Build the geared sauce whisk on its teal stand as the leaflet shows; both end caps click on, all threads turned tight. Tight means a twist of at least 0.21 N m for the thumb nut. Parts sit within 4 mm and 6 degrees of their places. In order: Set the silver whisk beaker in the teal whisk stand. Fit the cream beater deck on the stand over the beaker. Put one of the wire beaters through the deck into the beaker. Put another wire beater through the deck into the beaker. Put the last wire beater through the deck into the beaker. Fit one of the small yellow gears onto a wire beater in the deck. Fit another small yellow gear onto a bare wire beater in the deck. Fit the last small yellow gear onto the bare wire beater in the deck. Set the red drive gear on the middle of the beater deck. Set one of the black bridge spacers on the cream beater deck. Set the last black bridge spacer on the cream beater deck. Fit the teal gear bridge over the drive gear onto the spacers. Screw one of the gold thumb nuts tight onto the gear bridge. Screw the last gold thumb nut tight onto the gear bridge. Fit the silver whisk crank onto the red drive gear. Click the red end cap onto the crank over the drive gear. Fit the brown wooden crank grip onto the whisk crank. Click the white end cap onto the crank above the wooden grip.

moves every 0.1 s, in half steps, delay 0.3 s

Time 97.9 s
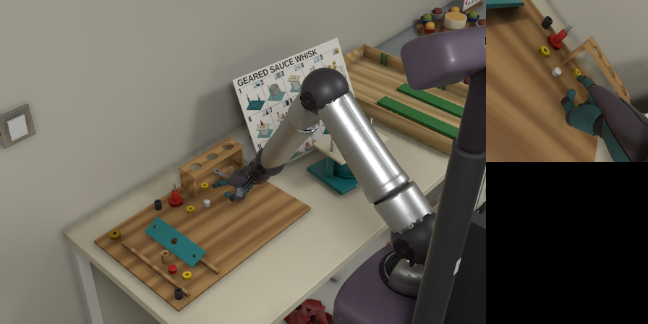C538 R500807594514598511422504562000t538583586i527644597m506540564r490538559l479537554e543680534

hold
hold
hold
hold
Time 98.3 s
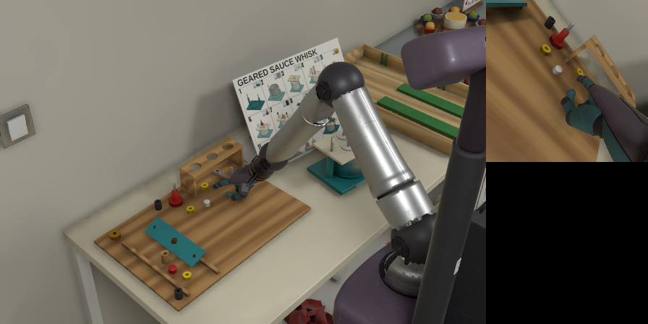C538 R500808595513599508419506558000t538583586i527644597m506540564r490538559l479537554e552682542

R501500498
hold
R501500498500498500500
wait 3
R487498508
R472500520
